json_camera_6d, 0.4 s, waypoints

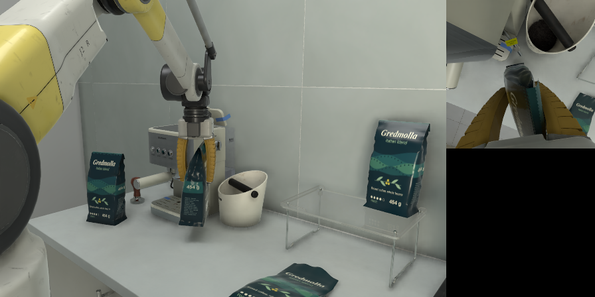R -70 85 991, 0 98 20, 100 2 -9, 48. Camera 438, 0 -98 -19
{"arm": {"position": [-0.070, 0.085, 0.991], "rotation": [0.096, -0.200, 0.975, 0.995, 0.017, -0.094], "gripper": 0.048}}

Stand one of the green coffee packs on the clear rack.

{"arm": {"position": [-0.066, 0.067, 0.983], "rotation": [0.104, -0.191, 0.976, 0.995, 0.014, -0.104], "gripper": 0.044}}
